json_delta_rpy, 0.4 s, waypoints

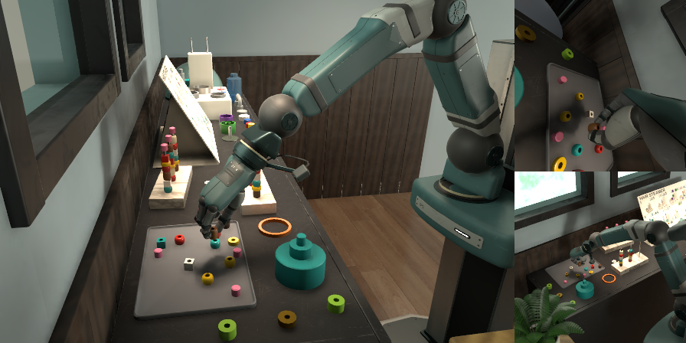R 678 48 66, 17 -30 -94, 87 49 1, 3, tips 15 34 124, 16 61 125, 7 43 68. Base. Camera 802 690 454, -28 -88 -39, -95 31 0

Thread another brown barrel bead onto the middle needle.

{"arm": {"position": {"x": -43.6, "y": -70.0, "z": 50.0}, "rotation": {"roll": 0.0, "pitch": 0.2, "yaw": -6.9}, "grip": 0.00, "thumb": {"thumb_x": 1.1, "thumb_y": 10.4, "thumb_z": -3.1}, "index": {"index_x": 1.2, "index_y": -9.0, "index_z": -2.9}, "middle": {"middle_x": 0.0, "middle_y": 0.0, "middle_z": -3.5}}}
